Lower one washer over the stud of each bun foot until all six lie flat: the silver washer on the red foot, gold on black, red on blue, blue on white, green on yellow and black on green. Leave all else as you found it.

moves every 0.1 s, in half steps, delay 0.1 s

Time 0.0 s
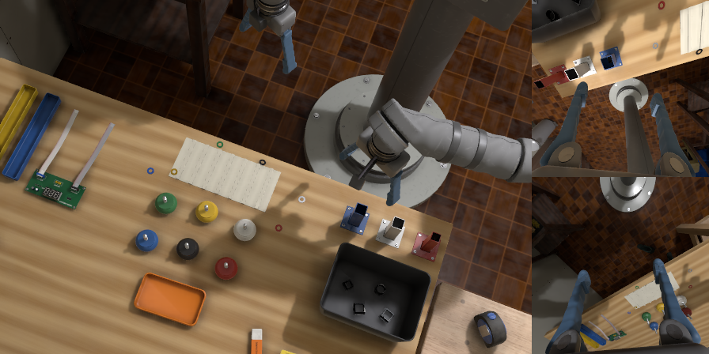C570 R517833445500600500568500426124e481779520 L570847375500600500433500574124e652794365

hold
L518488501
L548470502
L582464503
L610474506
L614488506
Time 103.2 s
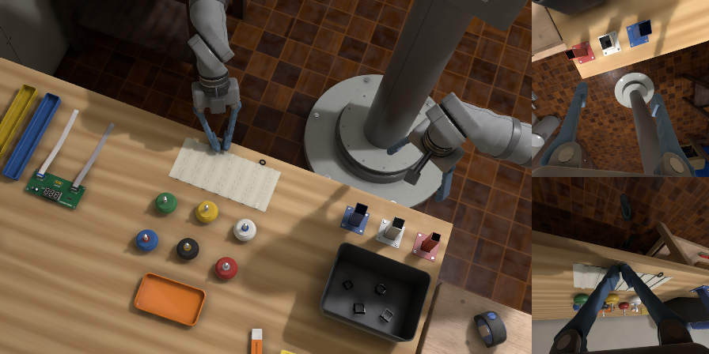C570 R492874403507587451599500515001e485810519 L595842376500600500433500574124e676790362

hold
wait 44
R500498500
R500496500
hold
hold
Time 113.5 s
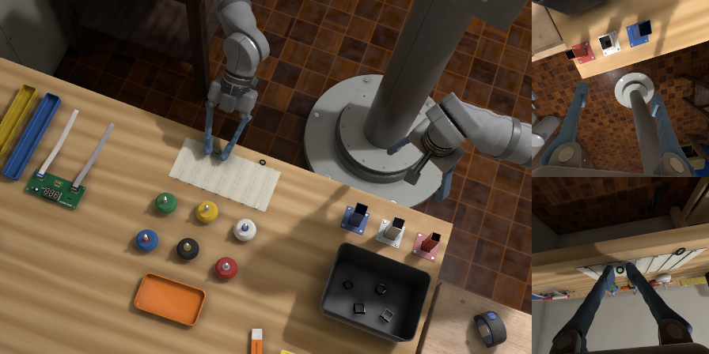C570 R489872398474571435593501464023e489820522 L595842376500600500433500574124e676790362

hold
hold
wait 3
R500494500
R500486500
R500476500504490510500
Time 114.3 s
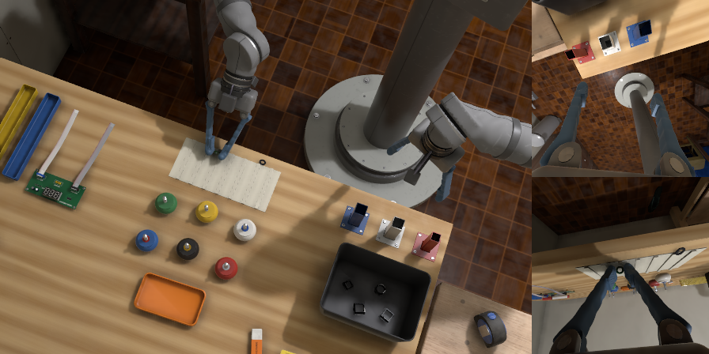C570 R489872398474571435593501464015e489820522 L595842376500600500433500574124e676790362

R500468500511478524500
R500462500520460541500
R500458500528444555500
R500456496534434567500
R500456490537428573500
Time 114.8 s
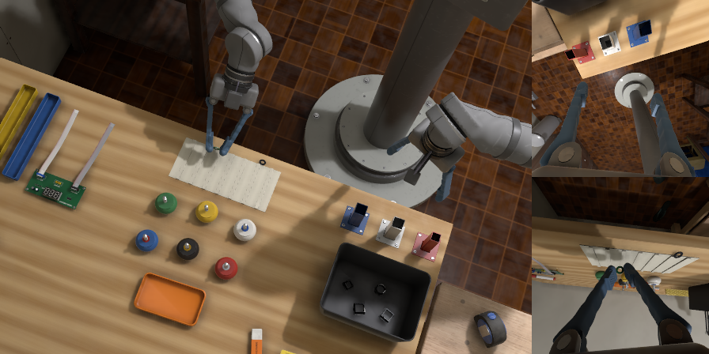C570 R489864398472572437595531493015e487814520 L595842376500600500433500574124e676789362

R501460482539424577500
R503466472539424579500
R505476464539424579500
R506484458539424579500e498472440
R506492456543422576500
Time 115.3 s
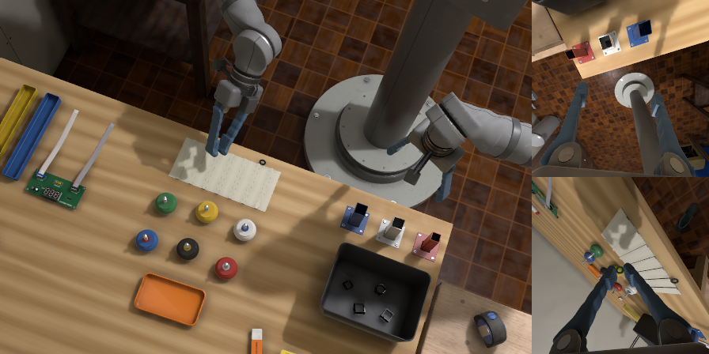C570 R489858392465572440555568549015e485808511 L595842376500600500433500574124e676789362

R508496454547422574500
R508498454549422572500
R508500452551422570500
R506500454553422570500
R506500454553422570500
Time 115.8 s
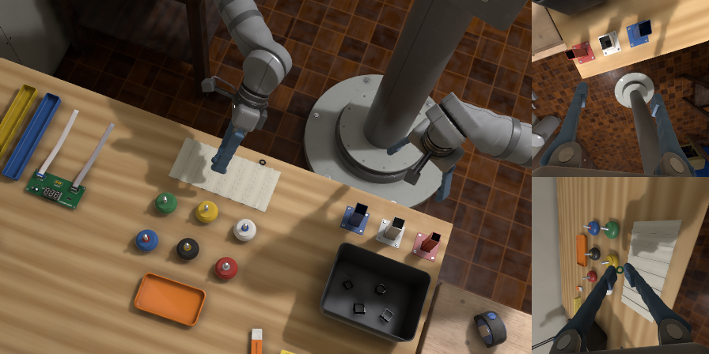C570 R491858383460573444484555582015e487802497 L595842376500600500433500574124e676789362

R506498454551424570500
R506498456549426568500
R507498462542436558500
R507500468536448549500
R503500480523466531500
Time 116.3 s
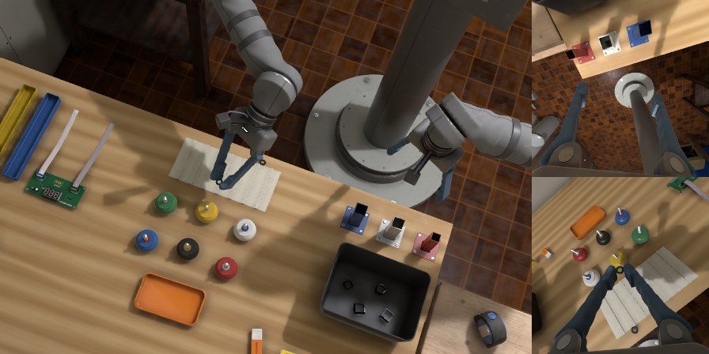C570 R492857374454571447431508572015e490797485 L595842376500600500433500574124e676789362

hold
R500498496
hold
hold
hold
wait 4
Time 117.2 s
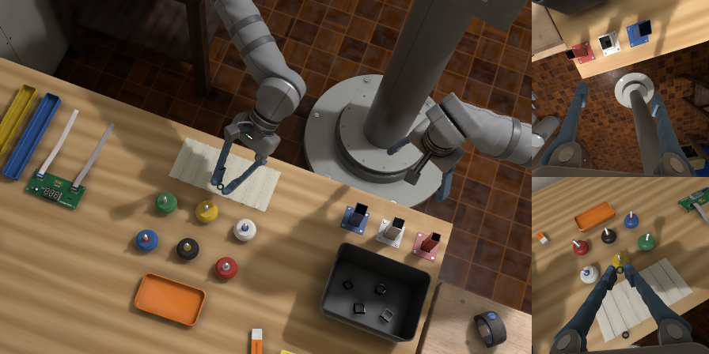C570 R492857373453571447425500566015e491796483 L595842376500600500433500574124e676790362

hold
R479510477
R460520455e515502473
R454528446
R460530453
R475524471
R487518484
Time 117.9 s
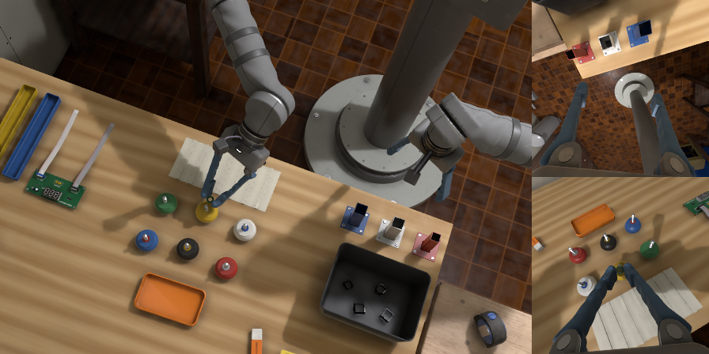C570 R485862365453571448425499566015e494797477 L595842376500600500433500574124e676789362

R496510494
hold
hold
hold
hold
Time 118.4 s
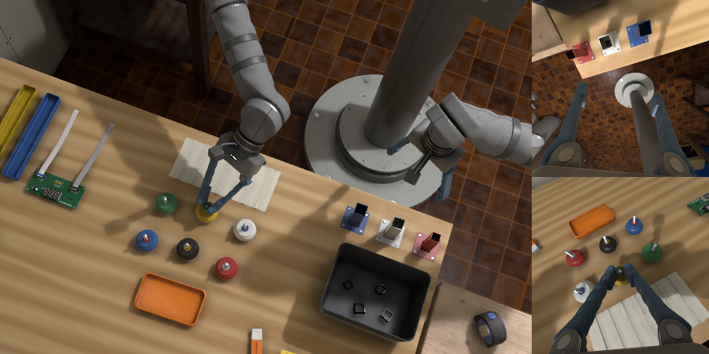C570 R484864364453571447425500566015e494798477 L595842376500600500433500574124e676789362

hold
R500502500
R500504500
hold
R500504502
R502502502
hold
R502502498
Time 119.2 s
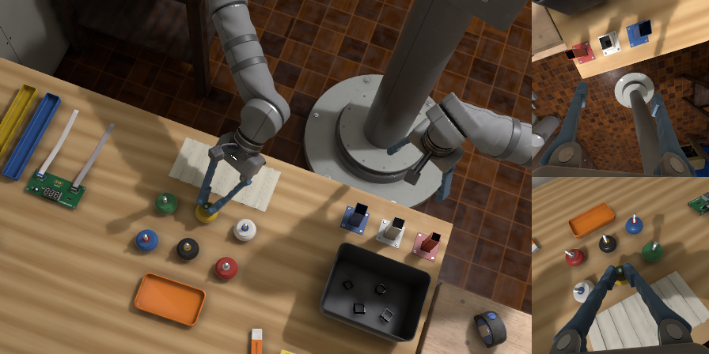C570 R484864364453571447425500566015e494798477 L595842376500600500433500574124e676790362

R500502498
hold
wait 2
R498502500
hold
R498502502
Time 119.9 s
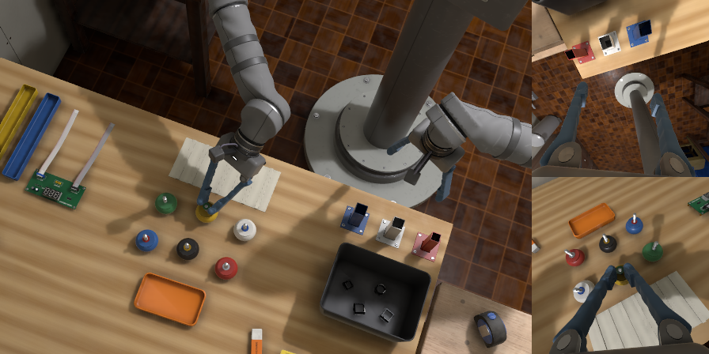C570 R484864364453571447425500566015e494798477 L595842376500600500433500574124e676790362

R500498502
hold
R502498500
hold
R502500498
